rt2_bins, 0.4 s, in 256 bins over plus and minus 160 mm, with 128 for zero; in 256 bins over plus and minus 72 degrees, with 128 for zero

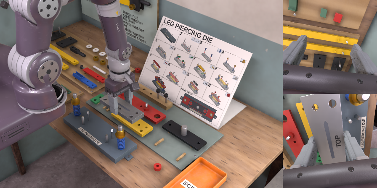R 345 -180 123, -1 0 -100, -100 0 1, 56. L 398 503 163, 0 0 -100, 0 100 0, 94. Base. Camera -303 -929 934, 56 56 -61, 71 -71 0

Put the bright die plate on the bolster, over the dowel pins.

0 116 167 109 128 127 127 131 128 128 128 128 128 128 0 128 128 128
